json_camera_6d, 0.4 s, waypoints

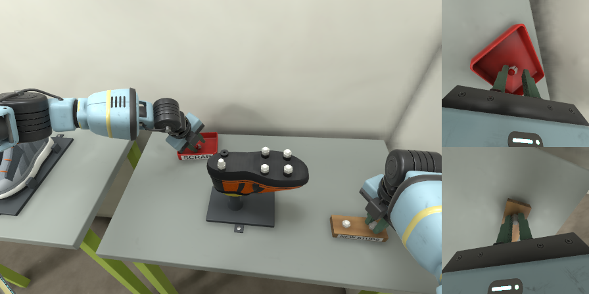R 364 183 617, 9 69 72, 36 65 -67, 15. L -77 -8 867, 31 35 88, 64 -77 8, 30. Base. Camera 638, -9 -69 -72
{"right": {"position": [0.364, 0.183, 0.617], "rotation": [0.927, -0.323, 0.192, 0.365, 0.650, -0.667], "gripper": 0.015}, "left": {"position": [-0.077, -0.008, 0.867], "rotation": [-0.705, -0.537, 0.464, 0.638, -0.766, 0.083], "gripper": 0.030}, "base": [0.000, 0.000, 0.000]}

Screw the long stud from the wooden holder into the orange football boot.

{"right": {"position": [0.335, 0.092, 0.535], "rotation": [0.746, -0.621, 0.239, 0.635, 0.558, -0.534], "gripper": 0.007}, "left": {"position": [-0.138, -0.066, 0.804], "rotation": [-0.762, -0.487, 0.427, 0.585, -0.801, 0.130], "gripper": 0.030}, "base": [0.000, 0.000, 0.000]}
